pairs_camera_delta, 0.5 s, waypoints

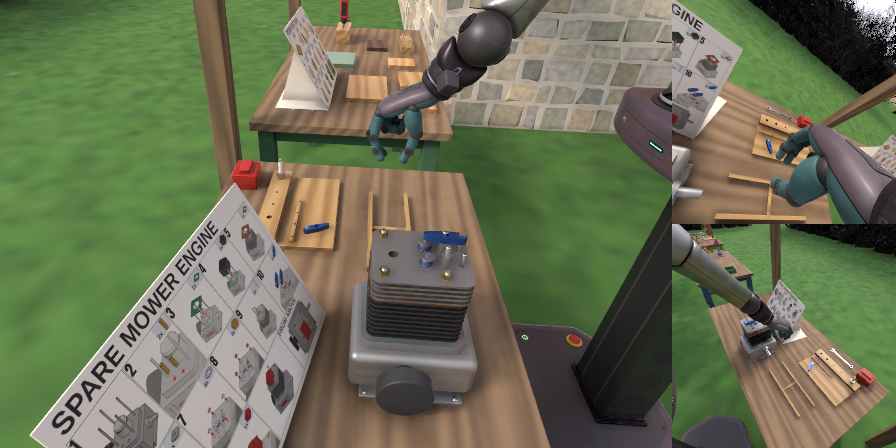R 102 -126 800, -3 80 60, -92 -25 29, 24, tips 15 27 124, 24 66 125, 6 67 126, -10 40 66, -21 39 59. Base. Camera 628, 3 -81 -59

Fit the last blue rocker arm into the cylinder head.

position x=-123 y=-18 z=+84 rotation rx=-1.3 ry=+29.8 rz=+21.5 grip=+1 thumb thumb_x=+0 thumb_y=+0 thumb_z=+0 index index_x=+0 index_y=+0 index_z=+0 middle middle_x=+0 middle_y=+0 middle_z=+0 ring ring_x=+0 ring_y=+0 ring_z=+0 little little_x=+0 little_y=+0 little_z=+0 | base forward=+0 left=+0 turn_left=+0.0
